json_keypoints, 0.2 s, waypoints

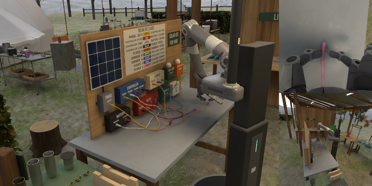R 451 -250 37, 6 -43 -90, -93 -36 10, 21, tips 0 -23 158, 30 124 157, 0 21 160, -30 124 157. Base. Camera -923 1365 851, 78 -53 -33, -57 -82 -4
{"arm": {"points": [443.1, -198.7, 145.4, 469.7, -242.9, 35.2, 431.9, -257.5, 39.4], "thumb": [0.0, -23.2, 157.6], "index": [30.3, 124.4, 157.2], "middle": [0.0, 20.9, 160.1], "ring": [-30.3, 124.4, 157.3]}, "base": [0.0, 0.0, 0.000]}

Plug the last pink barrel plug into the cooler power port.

{"arm": {"points": [445.9, -200.4, 130.3, 471.1, -245.5, 20.1, 432.6, -258.8, 24.3], "thumb": [0.0, -23.7, 157.8], "index": [30.3, 124.4, 157.3], "middle": [0.0, 21.5, 160.8], "ring": [-30.3, 124.3, 157.4]}}
